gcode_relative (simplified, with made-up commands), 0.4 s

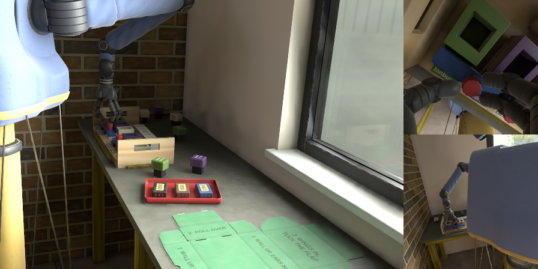R 584 -83 933, 0 0 -100, -24 -97 0, 27, tips 0 -26 159, 15 24 160, -15 23 160. Base. Camera -1278 -1197 1518, 91 31 -28, 33 -94 6

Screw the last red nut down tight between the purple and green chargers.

G91 G1 X-1.2 Y-0.8 Z0.8 A0.0 B0.0 C41.7 S26.0
